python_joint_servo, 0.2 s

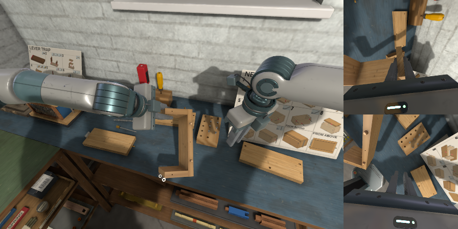R joints 108 36 -105 108 98 -74 25, 603 -138 178, 10 10 -99, 70 -71 0, 19. L joints 95 42 -94 128 -129 69 11, 638 96 207, 64 -28 -71, 77 21 61, 19. Torso joints 712. Base. Camera 226 -61 636, 67 24 -70, 30 -95 -4
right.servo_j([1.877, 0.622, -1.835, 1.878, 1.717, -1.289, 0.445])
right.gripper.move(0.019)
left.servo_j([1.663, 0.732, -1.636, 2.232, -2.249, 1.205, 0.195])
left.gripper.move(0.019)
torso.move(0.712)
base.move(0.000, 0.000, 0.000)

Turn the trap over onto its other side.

right.servo_j([1.879, 0.635, -1.834, 1.886, 1.718, -1.290, 0.440])
left.servo_j([1.790, 0.639, -1.685, 2.240, -2.189, 1.248, -0.056])
left.gripper.move(0.000)
